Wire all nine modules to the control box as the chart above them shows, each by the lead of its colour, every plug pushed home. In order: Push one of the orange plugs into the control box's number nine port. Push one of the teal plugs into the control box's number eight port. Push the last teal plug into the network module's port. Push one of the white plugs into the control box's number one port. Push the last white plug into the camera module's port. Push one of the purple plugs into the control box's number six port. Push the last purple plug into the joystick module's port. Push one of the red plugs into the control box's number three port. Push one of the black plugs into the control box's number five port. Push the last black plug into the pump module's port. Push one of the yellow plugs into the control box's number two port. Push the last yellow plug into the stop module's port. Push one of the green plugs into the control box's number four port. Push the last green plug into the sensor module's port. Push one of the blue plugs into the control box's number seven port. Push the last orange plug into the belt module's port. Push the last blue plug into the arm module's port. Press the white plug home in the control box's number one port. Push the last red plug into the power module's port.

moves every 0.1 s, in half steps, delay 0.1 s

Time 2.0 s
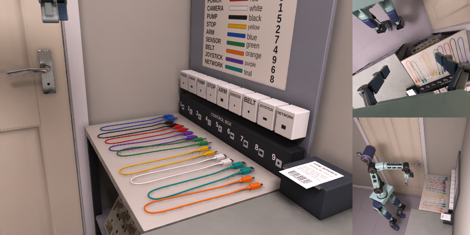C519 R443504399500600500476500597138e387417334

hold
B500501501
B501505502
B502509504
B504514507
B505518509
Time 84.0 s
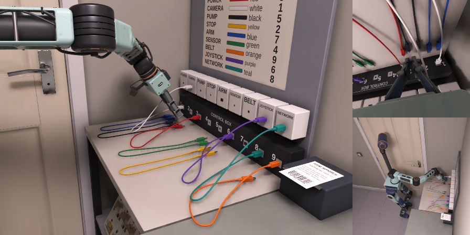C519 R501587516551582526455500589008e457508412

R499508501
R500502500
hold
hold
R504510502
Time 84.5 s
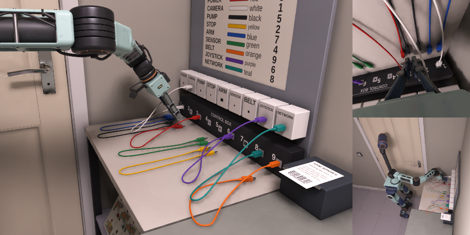C519 R500589516551582526454500589008e457510413

R508522503500502500500
R507526505
R503522503
R501512499
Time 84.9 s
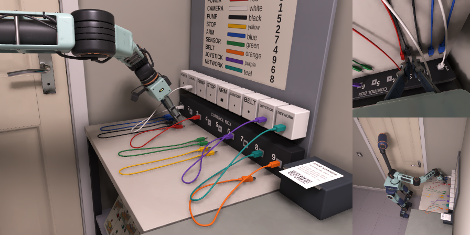C519 R501592517551582526455500589008e456512414

R500506500501500501528
R500500500
R500500500500500500500
hold
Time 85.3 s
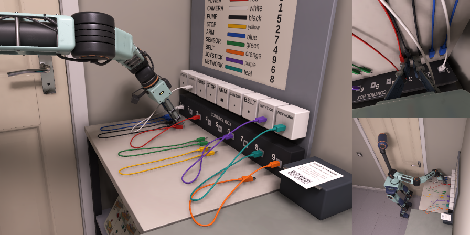C519 R502594517551582526455499589017e456512414

R500500500
hold
R500500497
R502500490
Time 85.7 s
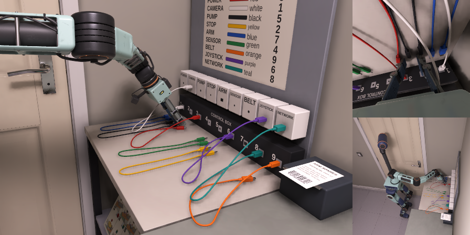C519 R502594517551582526455500589036e456512414

R500500482e504504478
R488500481
R475500484
R471500485
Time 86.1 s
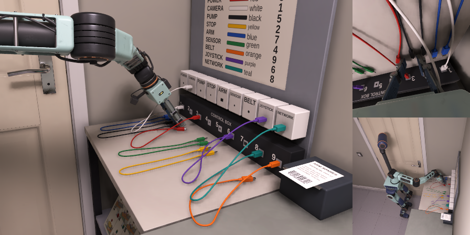C519 R501594514551582526455499589036e457513411

R472500487
R482502492
R493502495
R499500499
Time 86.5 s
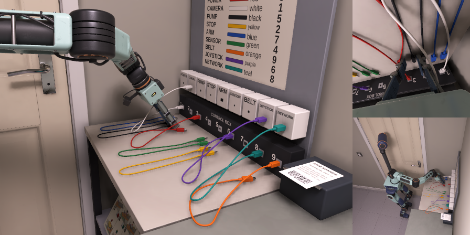C519 R495594511551582526455500589036e458511408

R499500499
hold
hold
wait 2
R498500504500500500488
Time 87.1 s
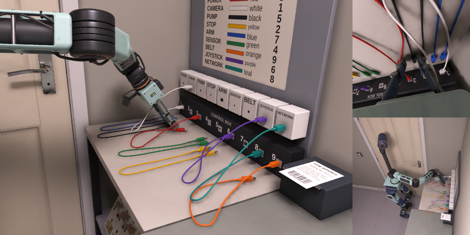C519 R495594511551582526455500589036e458511408

R497500508500500500481
R495500510
R494498508
hold
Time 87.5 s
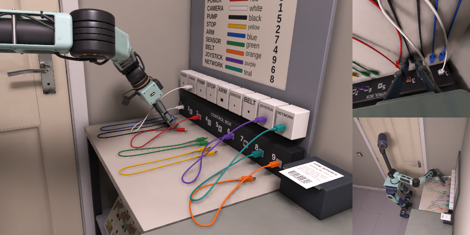C519 R494594512551582526455500589017e458511409

hold
R500500500500498500483
hold
hold
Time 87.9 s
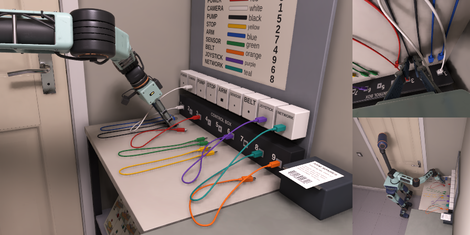C519 R494594513551582526455500589011e457511410

hold
hold
hold
R497494500
R496486496
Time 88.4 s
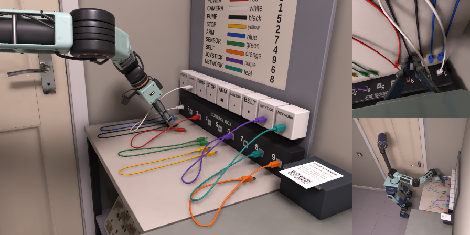C519 R494594513551582526454500589010e457511410

R500480484e507492483
R502478475e506490473
R495472467e505480466
R488462465e505476466
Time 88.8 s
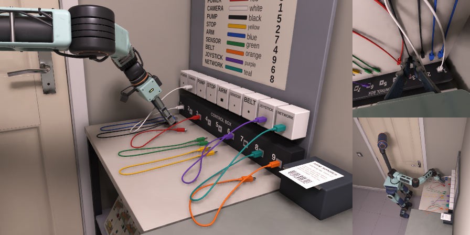C519 R493590510551582526454500589010e458509406

R475446469e502466469
R465440475e500460476
R467450484e498466486
R479462492e499476493
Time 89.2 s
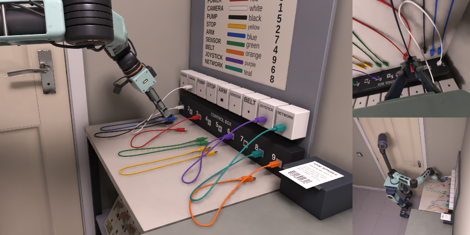C519 R488580503551582527454500589010e459502398

R489486496
R496492498
hold
hold
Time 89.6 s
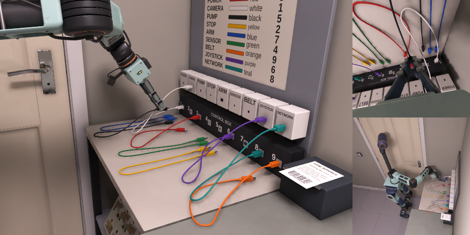C519 R485574501551582526454500589010e459499397

hold
R513500491
R528500478
R551502461
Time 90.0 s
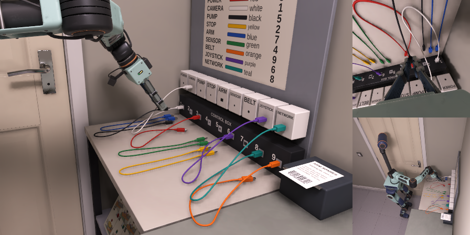C519 R487574500551582526455500589010e459499396

R568502448e500504449
R574500442501502499500e498504440
R576500438e496502445
R577500440e496504453
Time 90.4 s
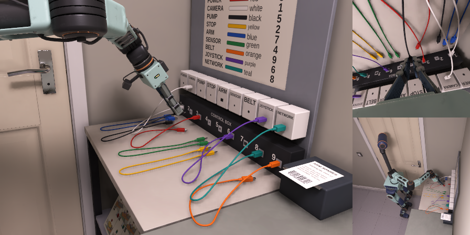C519 R502575489551582526455500589010e459499386

R577504442499500499500e495506459
R569518458
R563530474
R553540496
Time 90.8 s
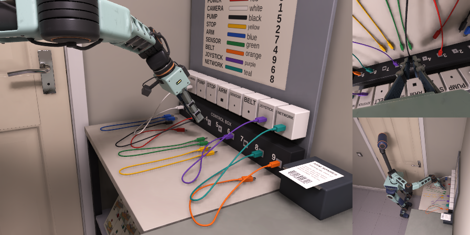C519 R518577478552582526455500589010e458500377

R542544511
R526530514
R516516510
R510504505
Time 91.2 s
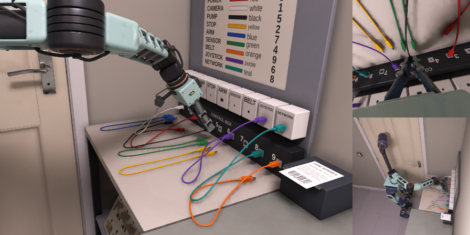C519 R526585480552582525455500589010e459505381

R503502503
hold
hold
hold
R503500503e500510500
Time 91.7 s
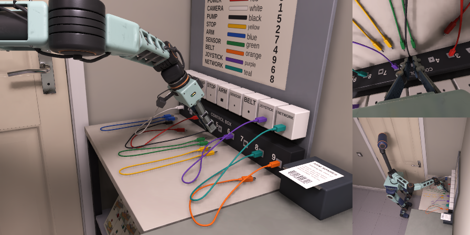C519 R527585480552582526455500589010e459506382

R504500504e504510504
R504502504
R505502506501500501500
R508502506
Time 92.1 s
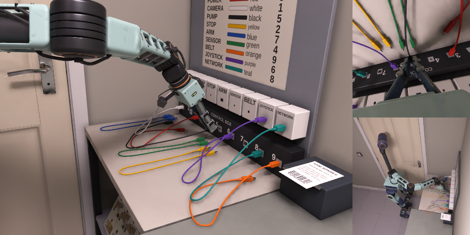C519 R528585481552582526455500589010e459507383

R514500507
R514500507
R516500510
R519500510
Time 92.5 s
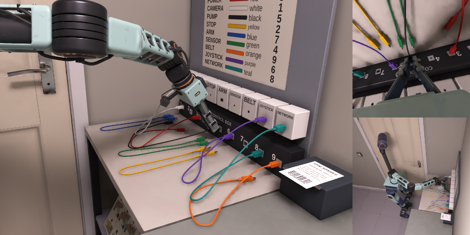C519 R530585482551582526455500589010e459508385

R519500510
R515500508
R512500505
R505500503
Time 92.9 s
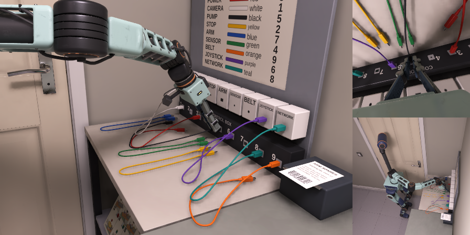C519 R531585483550583525455500589010e459508387

R497500500
R496500498
hold
hold
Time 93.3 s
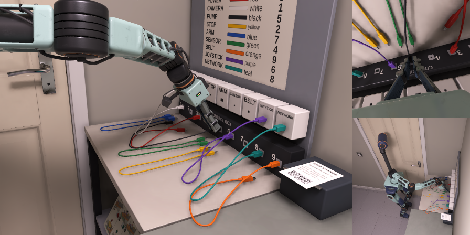C519 R531585482551582526455500589010e459507386

R497500500499500501514
R497500500499500501507
hold
hold
hold
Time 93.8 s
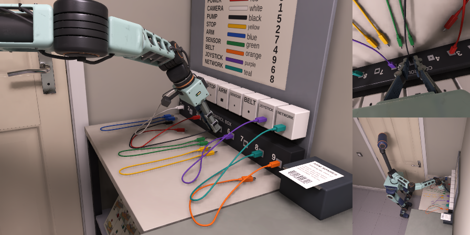C519 R530585482551582526455500589018e459507386

hold
R493488495
R485474492e497486479
R471452485e495472467
R457438485500500500482e492458461
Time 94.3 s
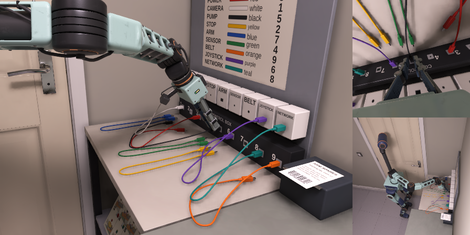C519 R529583481551582526455500589018e459506384

R444440497500498500500e493456474
R435454514e495464491
R427474541e500480518
R421490559e503488540
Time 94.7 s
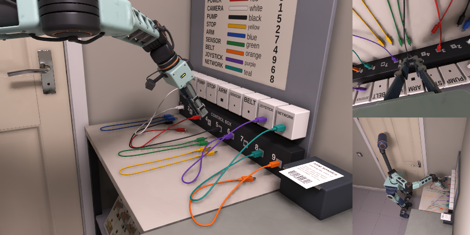C519 R517570481551582527454500589018e458497378

R416500568e504492553
R415500570500498500500e503498561
R416500568e500496564
R418500567e499500568
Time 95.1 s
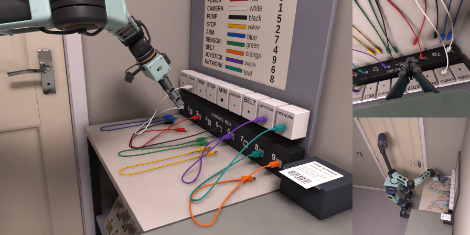C519 R499569494551582527454500589000e458495389

R419500569e496500571
R424504568e494506572
R448518556
R476536548500498500500
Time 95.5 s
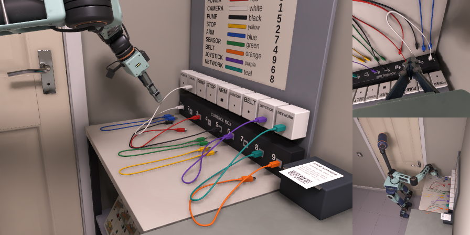C519 R482569509551582527454500589000e458496404

R511554536
R534566526e499544523
R543566518e499548517
R539560514500500500518e498542513
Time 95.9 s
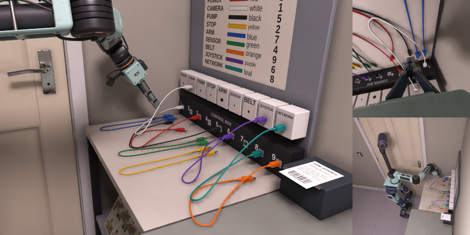C519 R481578517551582527453500588000e456502414

R529542506
R517520501
R509508498
hold
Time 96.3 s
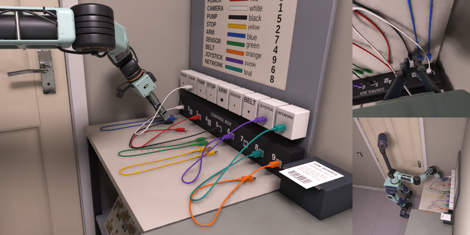C519 R488590520551582526453501588018e456509416

R501502499
hold
hold
hold
R503508503
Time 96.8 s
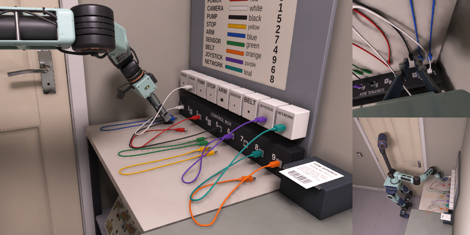C519 R489590519551582527453500588018e456509416

R505514503501502501500
R505518503
R504514502500502500500
R501508501
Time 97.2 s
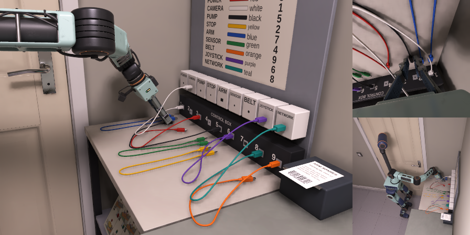C519 R490593520551582526454500589018e456510416

hold
hold
R500500500500500500482
hold
hold
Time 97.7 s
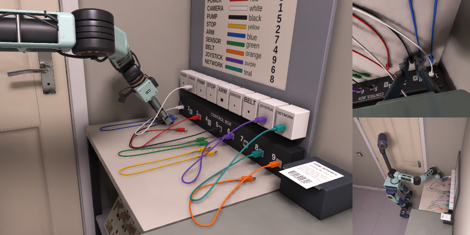C519 R490594520551582526455500589017e456511417

hold
hold
hold
hold
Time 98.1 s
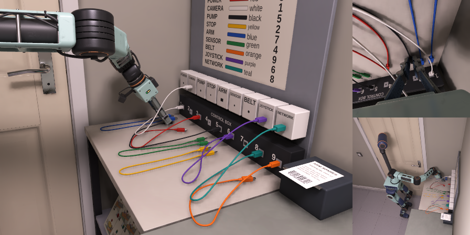C519 R490594520551582526455500589010e456511417

hold
R497490497
R490480495
R475464487
R457452479e506470479
R441440472e506464471
